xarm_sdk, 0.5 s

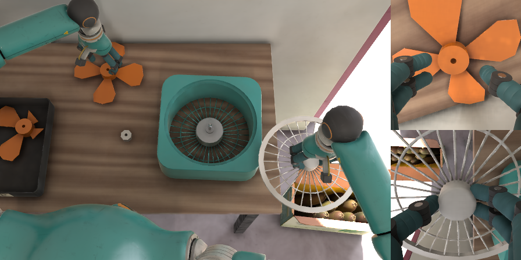R 340 -443 170, 0 -1 -100, -10 99 -1, 31, tips 0 -25 145, 12 23 146, -12 25 146. L 591 126 76, -1 1 -100, 34 94 0, 52, tips 0 35 145, 12 -34 147, -12 -34 147. Base. Camera 22 -200 1156, 35 4 -94, 12 -99 0
right.set_servo_cartesian([340.3, -442.7, 170.3, -179.6, -0.3, -174.2])
right.set_gripper_position(212)
right.move_thumb(0.0, -24.9, 144.9)
right.move_index(11.5, 22.7, 145.9)
right.move_middle(-11.5, 24.6, 145.8)
left.set_servo_cartesian([591.1, 125.9, 75.6, 179.8, -0.6, 160.2])
left.set_gripper_position(348)
left.move_thumb(0.0, 34.9, 145.2)
left.move_index(11.5, -33.6, 146.6)
left.move_middle(-11.5, -33.9, 146.5)
base.move(0.0, 0.0, 0.0)

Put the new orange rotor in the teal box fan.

right.set_servo_cartesian([340.1, -442.9, 170.6, -179.6, -0.3, -174.2])
right.set_gripper_position(112)
right.move_thumb(0.0, 5.6, 131.7)
right.move_index(11.5, -3.2, 135.0)
right.move_middle(-11.5, -3.9, 133.1)
left.set_servo_cartesian([592.4, 125.2, 65.0, 179.9, -0.3, 160.2])
left.set_gripper_position(351)
left.move_thumb(0.0, 34.6, 145.3)
left.move_middle(-11.5, -33.8, 146.6)
base.move(-0.1, 0.0, 0.0)
